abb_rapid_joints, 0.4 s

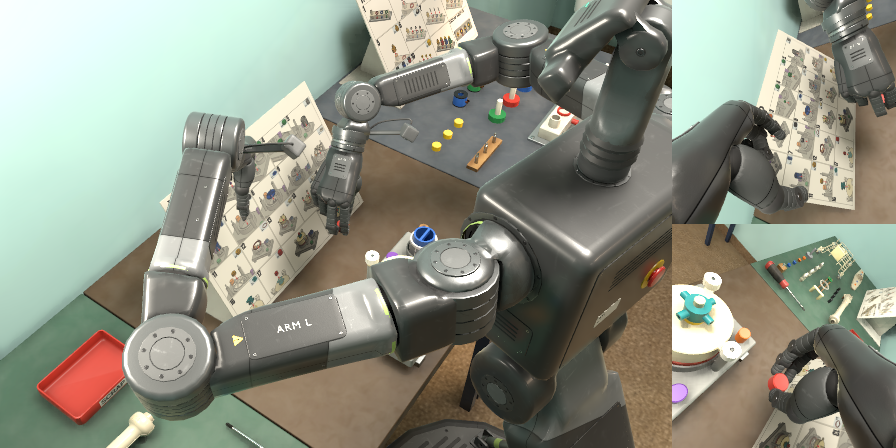R joints 82 15 -95 84 115 -60 -61, 385 74 986, 0 1 -100, -51 86 1, 13, tips 15 33 124, 25 61 126, 6 61 125, -10 42 56, -22 42 51. L joints 83 71 -69 118 90 -66 8, 422 247 1141, 0 -1 -100, -77 64 -1, 41, tips 15 -9 124, 15 -85 126, 6 -43 74, -10 -40 66, -21 -39 59. Torso joints 392. Base. Camera -294 666 1927, 53 -45 -72, -64 -77 1
T_ROB_R: MoveAbsJ [81.6,14.8,-94.7,84.1,115.0,-60.3,-61.4], vmax, fine, tool0;
T_ROB_R: g_MoveTo 12.9;
T_ROB_R: Set_thumb [15.0,33.3,123.9];
T_ROB_R: Set_index [24.5,61.4,125.6];
T_ROB_R: Set_middle [6.0,61.1,125.3];
T_ROB_R: Set_ring [-9.9,42.1,56.1];
T_ROB_R: Set_little [-21.9,42.0,50.9];
T_ROB_L: MoveAbsJ [82.5,71.0,-68.8,118.1,89.7,-66.4,7.8], vmax, fine, tool0;
T_ROB_L: g_MoveTo 40.6;
T_ROB_L: Set_thumb [15.0,-8.6,124.4];
T_ROB_L: Set_index [15.5,-84.9,125.5];
T_ROB_L: Set_middle [5.9,-43.4,74.2];
T_ROB_L: Set_ring [-9.9,-39.8,65.8];
T_ROB_L: Set_little [-21.1,-39.2,59.4];
Set_torso [391.6];
Set_base [0.0,0.0,0.0];

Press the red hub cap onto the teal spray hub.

T_ROB_R: MoveAbsJ [84.5,22.6,-97.0,106.5,110.1,-53.4,-46.4], vmax, fine, tool0;
T_ROB_R: g_MoveTo 0.0;
T_ROB_R: Set_thumb [18.1,57.1,114.5];
T_ROB_R: Set_index [21.5,47.9,121.0];
T_ROB_R: Set_middle [5.4,49.5,120.1];
T_ROB_R: Set_ring [-10.0,42.3,56.0];
T_ROB_R: Set_little [-21.4,41.6,51.2];
T_ROB_L: MoveAbsJ [82.5,71.0,-68.8,118.1,89.7,-66.3,7.7], vmax, fine, tool0;
T_ROB_L: g_MoveTo 40.8;
T_ROB_L: Set_thumb [15.1,-8.7,124.4];
T_ROB_L: Set_index [15.5,-85.1,125.5];
T_ROB_L: Set_middle [5.9,-43.5,73.6];
T_ROB_L: Set_ring [-10.0,-39.8,65.9];
T_ROB_L: Set_little [-21.5,-38.7,59.0];
Set_base [-0.1,0.0,0.0];
